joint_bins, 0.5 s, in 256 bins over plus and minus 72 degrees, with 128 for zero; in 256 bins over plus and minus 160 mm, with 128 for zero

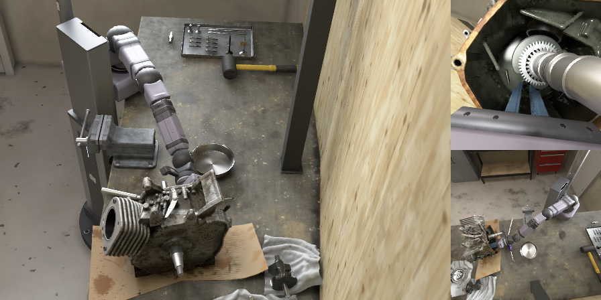R joints 108 77 39 36 -29 27, -276 -781 115, -56 -83 -4, -42 33 -85, 20. Torso joints 744. Camera -946 -1516 1504, 50 47 -72, 72 -70 4

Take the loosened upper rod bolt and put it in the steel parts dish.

128 129 126 129 129 127 26 128
